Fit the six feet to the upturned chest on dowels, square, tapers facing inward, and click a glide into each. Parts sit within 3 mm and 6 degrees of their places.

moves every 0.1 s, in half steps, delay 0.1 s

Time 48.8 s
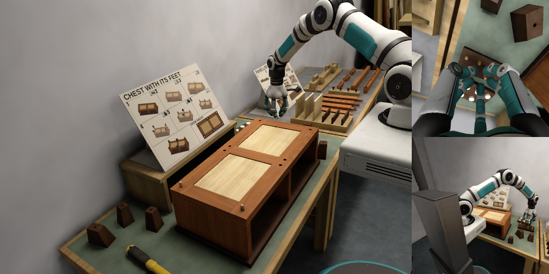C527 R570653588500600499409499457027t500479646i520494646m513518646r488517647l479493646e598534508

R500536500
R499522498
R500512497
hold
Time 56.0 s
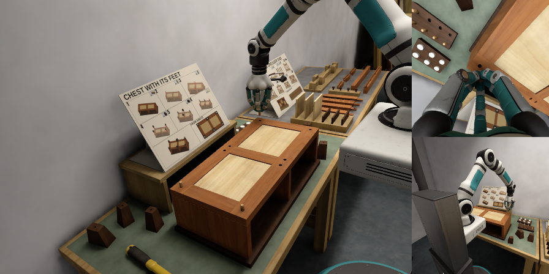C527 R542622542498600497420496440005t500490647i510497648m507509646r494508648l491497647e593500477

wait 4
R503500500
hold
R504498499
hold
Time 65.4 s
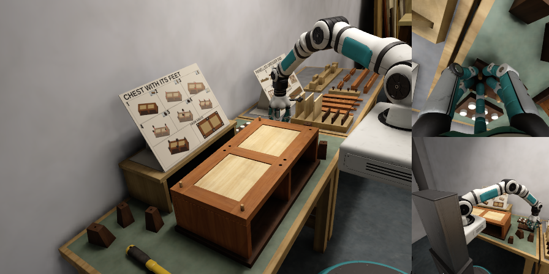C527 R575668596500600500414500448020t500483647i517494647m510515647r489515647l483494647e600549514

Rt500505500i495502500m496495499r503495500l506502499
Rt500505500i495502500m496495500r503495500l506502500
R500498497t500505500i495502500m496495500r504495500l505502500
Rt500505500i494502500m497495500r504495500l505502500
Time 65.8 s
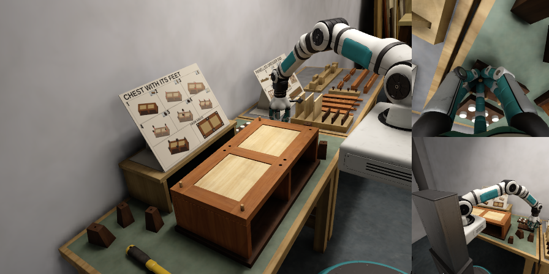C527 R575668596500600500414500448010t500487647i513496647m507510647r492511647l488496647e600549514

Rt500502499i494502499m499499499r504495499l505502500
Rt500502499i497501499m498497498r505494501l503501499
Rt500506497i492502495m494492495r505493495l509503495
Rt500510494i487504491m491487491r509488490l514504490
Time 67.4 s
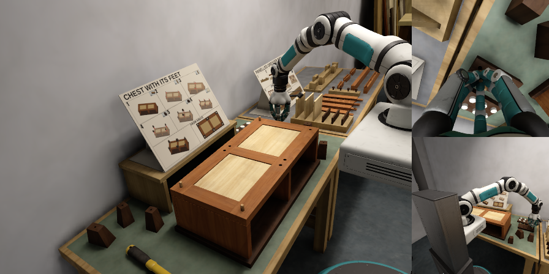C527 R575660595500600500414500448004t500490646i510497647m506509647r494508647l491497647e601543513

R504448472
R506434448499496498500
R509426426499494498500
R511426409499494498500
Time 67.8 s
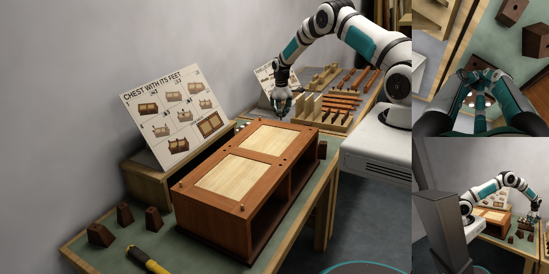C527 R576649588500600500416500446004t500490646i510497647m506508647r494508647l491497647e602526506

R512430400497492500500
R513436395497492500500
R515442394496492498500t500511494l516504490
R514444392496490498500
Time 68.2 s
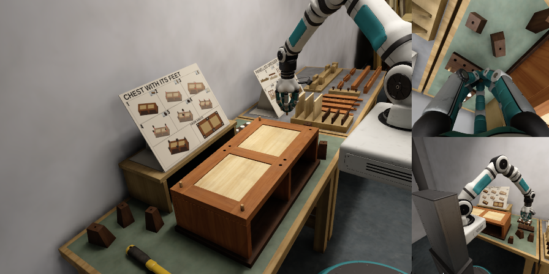C527 R579635566501600499419500442004t500490646i510497647m506508647r494508647l491497647e605505490

R514446392497490500500
R515448391497490500500
R515450391496492498500
R514452389496492498500
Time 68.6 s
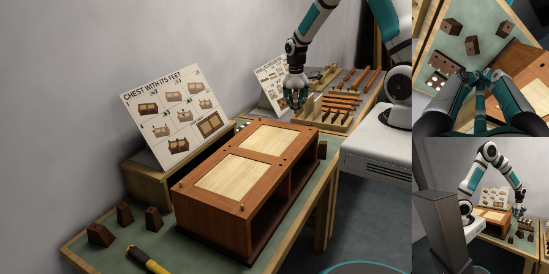C527 R582624542501600498423500436004t500490647i510497647m506508647r494508647l491497647e610491471

R514458389496492498500
R515466394497494500500
R512480410497496500500
R510496430
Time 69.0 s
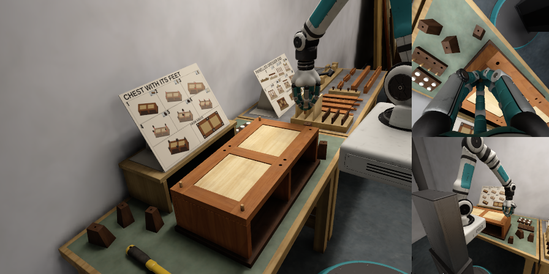C527 R585615519502600497426500432004t500490647i510497647m506508647r494508647l491497647e616483452

R506514458
R503526480
R501526494
R502518499
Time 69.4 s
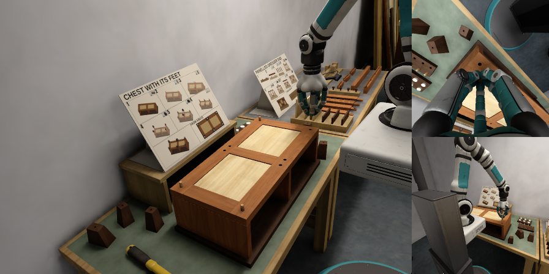C527 R586619510503600496427499432004t500490647i510497647m506508647r494508647l491497647e616483451

R503512500
R503508500
hold
hold
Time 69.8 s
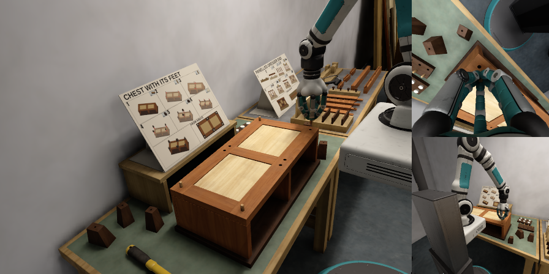C527 R586622510503600496427499432004t500490647i510497647m506508647r494508647l491497647e615483453

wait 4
R501500502
hold
hold
hold
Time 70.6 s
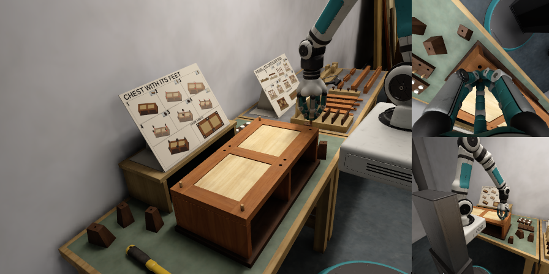C527 R586622511503600496427499432004t500490647i510497647m506508647r494508647l491497647e615483453

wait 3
R502516499
R503534498
R502530499i483505489l515504491
R502514499
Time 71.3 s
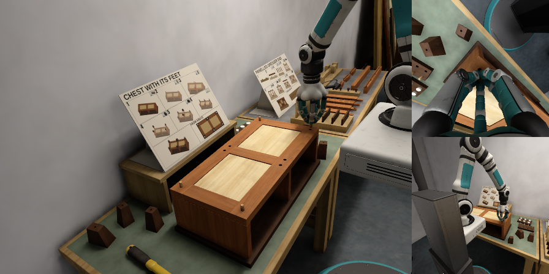C527 R586627511503600496427499432004t500490647i510497647m506508647r494508647l491497647e613485457

R502508499
R502508499
R503508500
R502508499
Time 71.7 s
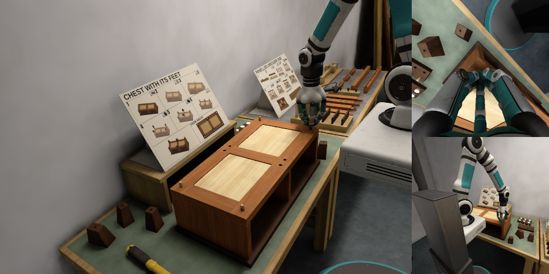C527 R586629511503600496427499432004t500490647i510497647m506508647r494508647l491497647e612485458

hold
hold
hold
R502510499t500517489i476508482m485478481r516479481l524507483
R502518499t501525482i467511471m479470470r522472470l533510472
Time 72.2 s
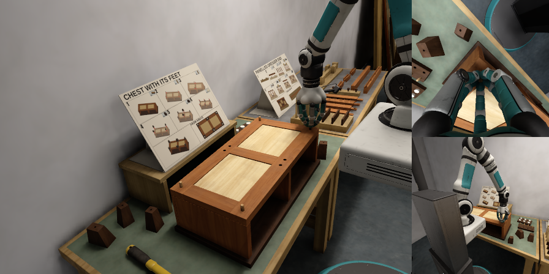C527 R586630511503600496427499432004t500490647i510497647m506508647r494508647l491497647e612486459

R502524499t501525481i466511470m479470469r522471469l534510471
R502526499i466511470
R503526498
R503526498t500525482m478470469l534511470
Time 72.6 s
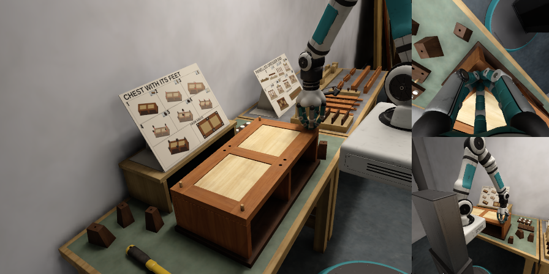C527 R586633511502600496427499432003t500491646i510497646m506508647r494507647l492497646e611487462

R502526499
R503528498
hold
R503526498
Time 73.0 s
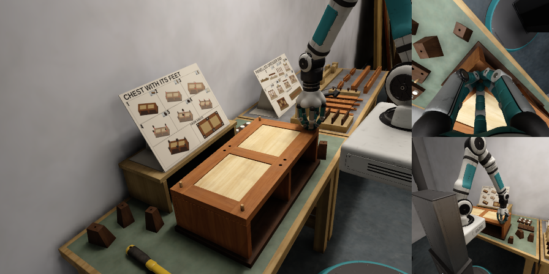C527 R586633511502600497427499432003t500491646i510497646m506508647r495507646l492497646e611487462

R503516498
R503504498
R502498499
R502494499
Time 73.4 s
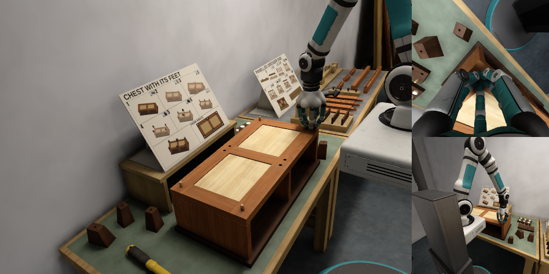C527 R586633511502600496427499432003t500491646i510497646m505508647r494507647l492497646e611487461

R502492499
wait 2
Rt500513492i481506487m488483487r512484487l519506487
Rt500500499i499500500m500499500r500499500l501500500
Rt500499500i501500500m500501500r500501500l499500500
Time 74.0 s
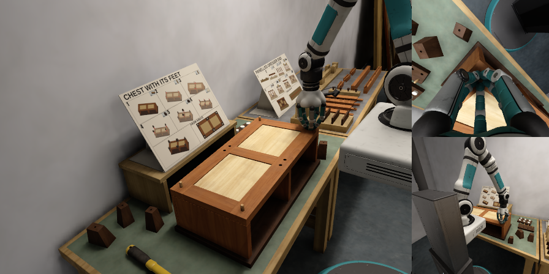C527 R586632511503600496427499432006t500489647i511496647m506509648r493508648l490497648e611486461

Rm500500499r500500499
Rt500500499i500500499m500500499r500500499l500500499
Rt500500499i500500499m500500499r500500499l500500499
Rt500496499i504499499m503503499r497504499l496499499
Rt500491500i508497499m506507499r495508499l491497499
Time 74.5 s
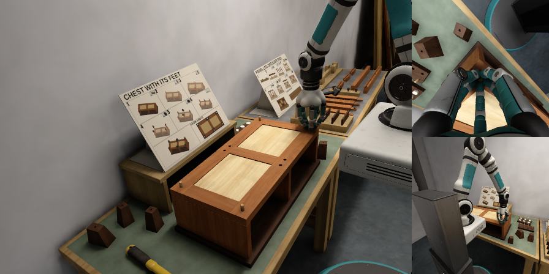C527 R586632511503600496427499432009t500488646i512496647m507511648r492510647l488496647e611486461

Rm505506499r496507499l492497499
Rt500495500i505498500m503504500r497504500l495498500
Rt500499500
hold
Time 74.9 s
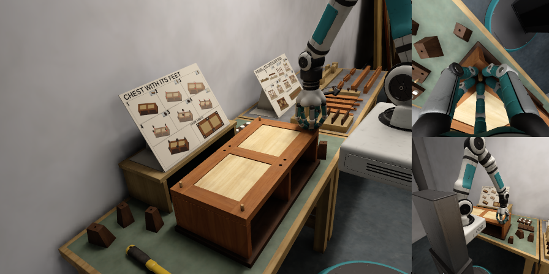C527 R586632511503600496427499432024t500479646i519494646m512516646r488516646l481494646e611486461

R502492499t500499500i501500500m501501500r499502500l498500500
R502478499
R500468510502502499500m501501500
R496466528502506499500
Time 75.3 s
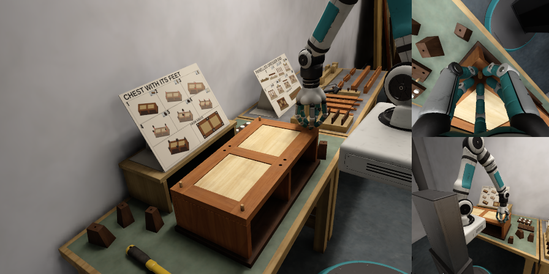C527 R586628511503600496426500432026t500479646i520494646m512517646r487517646l480494646e613485458

R491476557500514500500
R483494590501524502500
R479512611503532500500
R476522621503540500500
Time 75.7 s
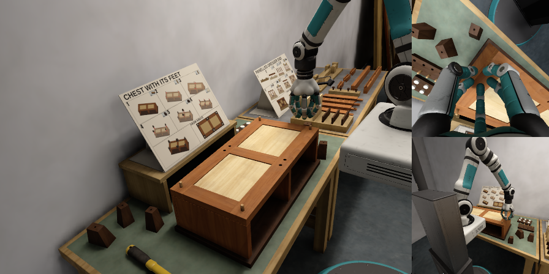C527 R581627533502600497414500449027t500479646i520494646m513517647r487518646l479494646e610489468

R477526622503544500500
R477530622503548500500
R476532621504550499500
R478534620506548501500
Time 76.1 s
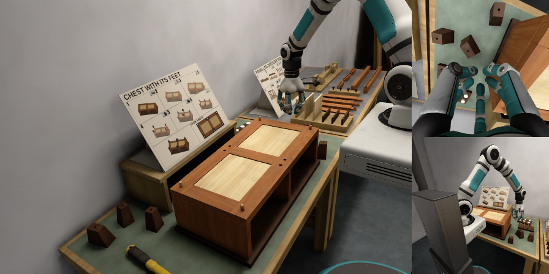C527 R577633557502600497402501479027t500479646i520494646m513517647r487518646l479494646e604503487

R476538618504548502500
R476540618504546502500
R477542612504542502500
R480542603504534502500
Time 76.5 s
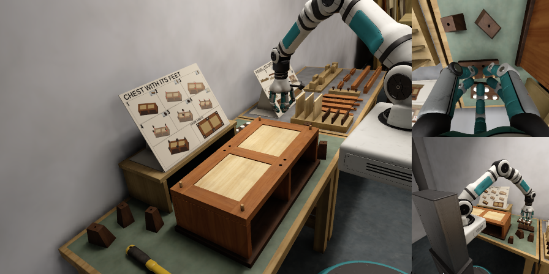C527 R571642583501600499401501513027t500479646i520494646m513517647r487518646l479494646e600523503

R482544592503528500500
R484546578503520500500
R488548557503512500500
R493544530
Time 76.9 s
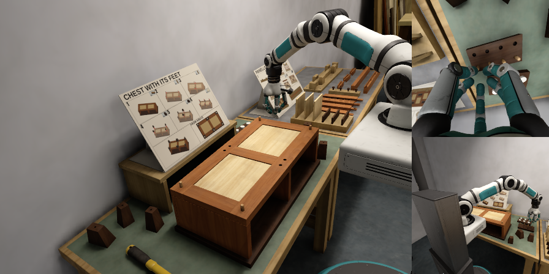C527 R568654601501600499404501529027t500479646i520494646m513517647r487518646l479494646e598547513

R497538510
R500526500
R499516498
R499506498
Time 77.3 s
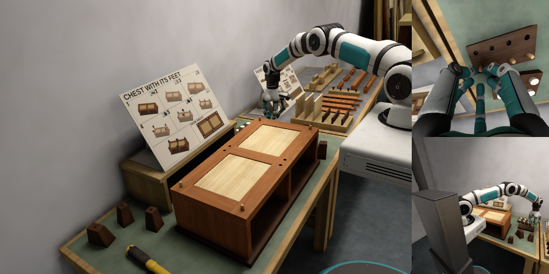C527 R567660602500600500404501529027t500479646i520494646m513517647r487518646l479494646e597554514

hold
hold
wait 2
R500496497
hold
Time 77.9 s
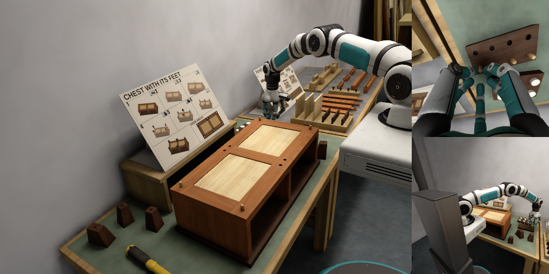C527 R567659602500600500404500529027t500479646i520494646m513517647r487518646l479494646e597554514

hold
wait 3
R500512497
R500524497
R500530497
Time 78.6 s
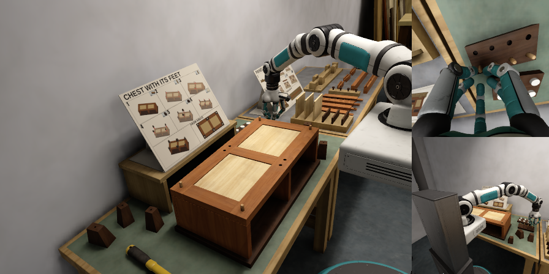C527 R567661602500600500404500529027t500479646i520494646m513517647r487518646l479494646e597556515

R502528499t500501500i499500500m499499500r500499500l501500500
R502522499t500504500i496501500m497496500r502497500l504501500
R500516497
Rt500504500i496501500m497496500r502497500l504501500
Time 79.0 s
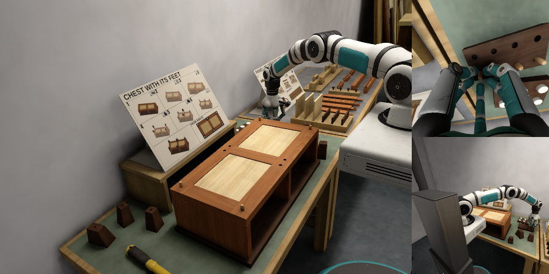C527 R567667602500600500404500529023t500481646i519494646m511516647r488516646l481494646e597560515

Rt500504500i496501500m497496500r503497500l504501500
R502498499t500504500i496501500m497496500r503497500l504501500
Rt500504500i496501500m497496500r503497500l504501500
Rt500504500i496502500m496495499r502496500l505501500
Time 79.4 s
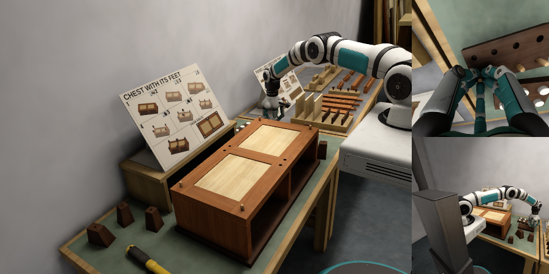C527 R567668602500600500404500529012t500486646i514495646m508511647r491513646l486495647e597561515

Rt500504500i496502500r502496500l505501500
Rt500504500i495502500m497495499r503496500l505502500
Rt500499500i495502500m500499500r503496500l501500500
R500498497t500499500i494502500r504495500l500500499
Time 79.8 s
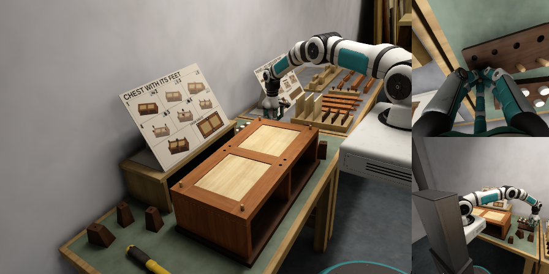C527 R567668602500600500404500529007t500488647i511497648m507509648r493510647l488496648e597561515

Rt500504498i496501497m496495497r503496497l506502497
Rt500509496i490503493m493490493r506492493l512504494
Rt500512493i485505488m490486489r509488489l517506490
Rt500512493i484505489m490486489r509487489l517506489
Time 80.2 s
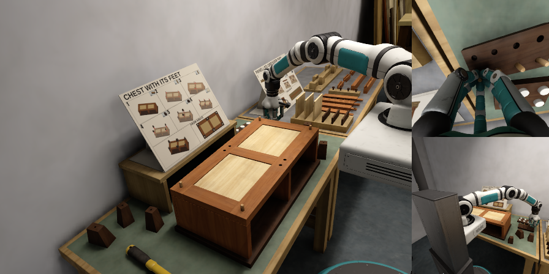C527 R567668602500600500404500529005t500489647i509497647m506508647r494509646l489496647e597561515

R500492497t500511494
R500486497i485505491m490487490r509487491
R500480497
R500474497r508488491
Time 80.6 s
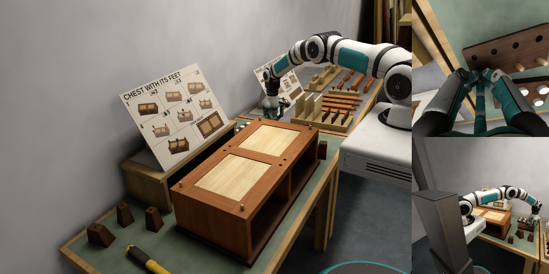C527 R567667602500600500404500529004t500489646i509497647m506507647r494509646l490497647e597559515

R502470499
R502474499
R500482497
R500492497
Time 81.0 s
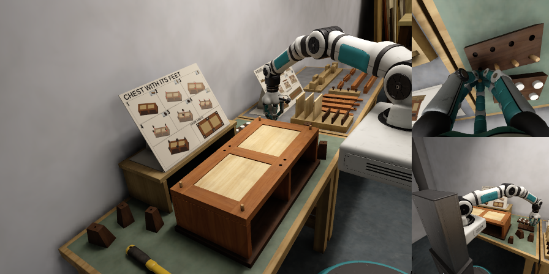C527 R567661602500600500404500529004t500489646i509497647m506508647r494509646l490497647e597555514

hold
hold
R500484497
R501468494501498502500
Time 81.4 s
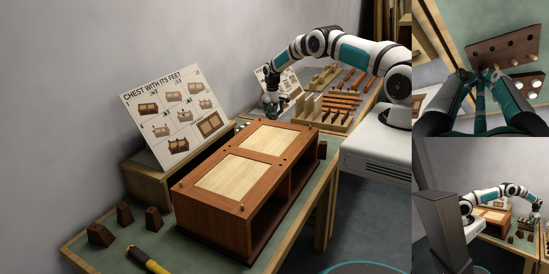C527 R567661602500600500404500529004t500489646i509497647m506508647r494509646l490497647e597554514

R498442484501494502500
R496422468500490500500t500511493i486505491r508488492l518506489
R492410446500486500500
R489412426500482500500
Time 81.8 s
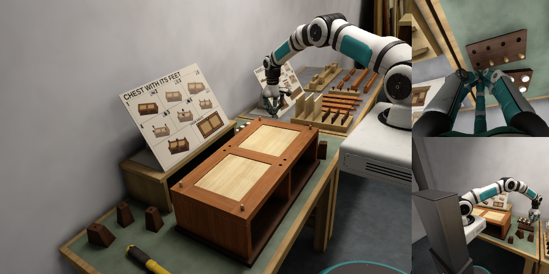C527 R566645595500600501402499522004t500490646i509497647m506508647r494509647l490497647e598536509

R487422407499480498500
R486434398499480498500
R484444392500478500500
R484452386500476500500
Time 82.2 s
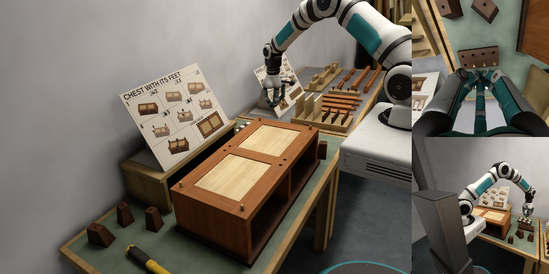C527 R563632577500600501400500509004t500490646i509498647m506508647r494509647l490497647e598513494

R485460384499474498500
R483464385499474498500i487504492m489486490l518506488
R483470385499474498500
R484472382500474500500
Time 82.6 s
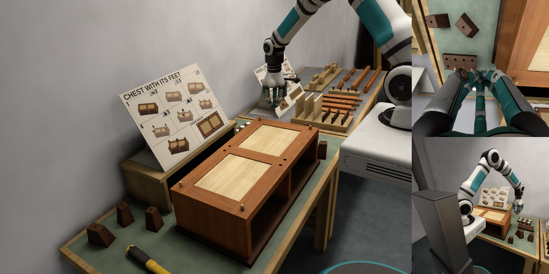C527 R559623548500600502401501486004t500490646i509497647m506508647r494509647l490497647e599497477

R485474381500472500500
R485476381499472498500
R484478382499474498500
R482478383499474498500
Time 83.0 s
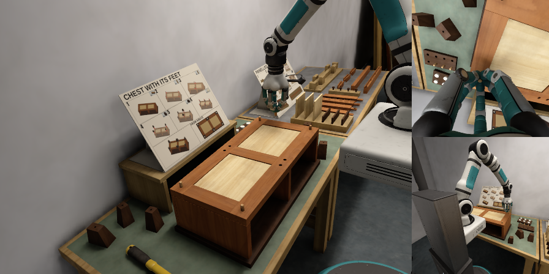C527 R556618525501600503405502469004t500490646i509497647m506508647r494509647l490497647e603488460

R484478382500474500500
R484478382498474501500m489486488r508489491l519506487
R484480382497476500500
R484482382499478498500
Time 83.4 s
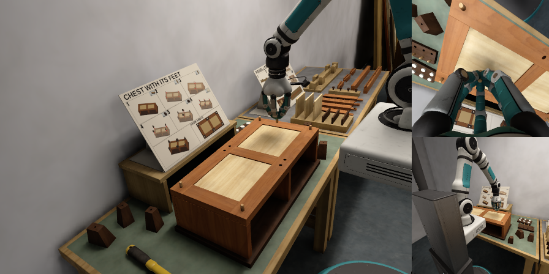C527 R552614499500600503413502450004t500490646i509497647m506508647r494509647l490497647e609483445

R484484382499478498500
R484488382497480500500
R483494385498482501500t500511494i488504493r507489493
R484502389498486501500
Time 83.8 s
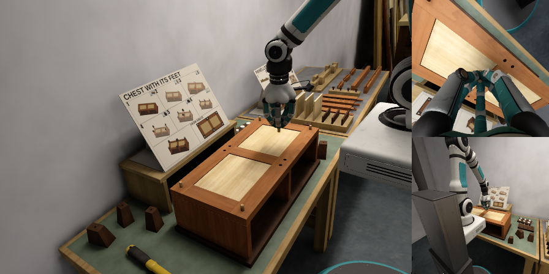C527 R548611473501600504422503437004t500490646i509498647m506508647r494509646l490497647e617481436

R486514405497490500500
R489524428497494500500
R493532458
R497536482
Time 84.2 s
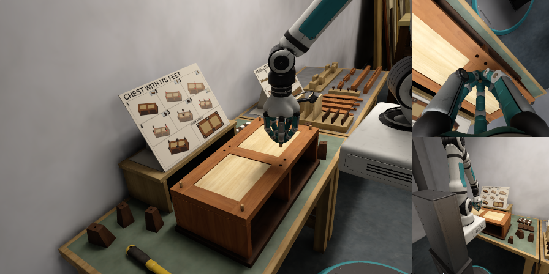C527 R545616453501600504427504432004t500490646i510498647m506508647r494509647l490497647e614481434

R499530496498500501500
R500520500
R501510502
R503506500
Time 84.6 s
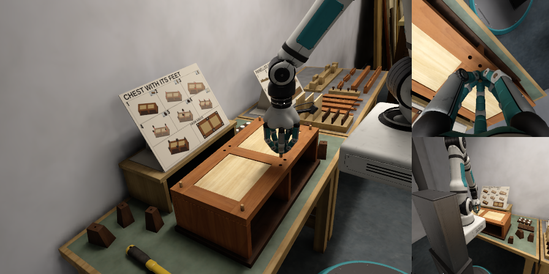C527 R545621453501600503427503432004t500490646i510498647m506508647r494509647l490497647e610482435

hold
hold
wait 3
R502500503
R504500505t501512493i489503493m488485488r507490493l519507486
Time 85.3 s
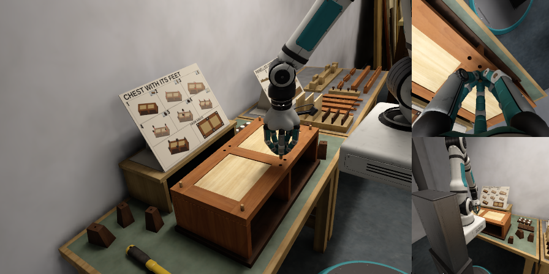C527 R545622453501600503427503432004t500490646i510498647m506508647r494509647l490497647e609482436

hold
hold
hold
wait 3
R501518502497500500500
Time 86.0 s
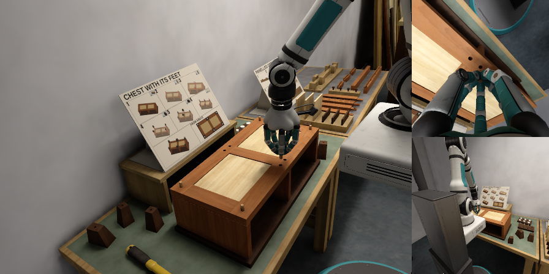C527 R545622453501600503427503432004t500490646i510498647m506508647r494509647l490497646e609482436

R502534503494500502500
R502528503
R501514502
R503510500
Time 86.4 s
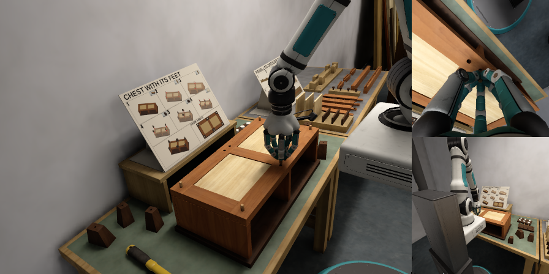C527 R545627453500600501427500432004t500490646i510498647m506508647r494509647l490497646e604483438

R503508500
R503508500
R503508500
hold
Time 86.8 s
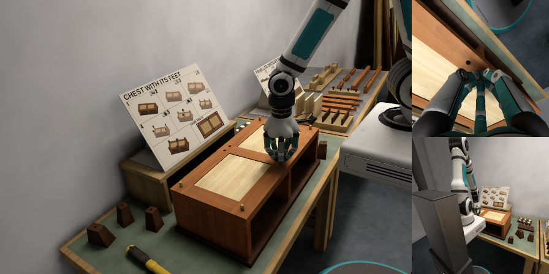C527 R545629453500600501427500432004t500490646i510498647m506508647r494509647l490498646e602484438

Rt501512493i489504493m487485487r506490493l520506486
hold
hold
R503510500t501518488i480506487m482477478r511482487l528508478
R503518500t501525481i471509476m477470466r518474476l536511466
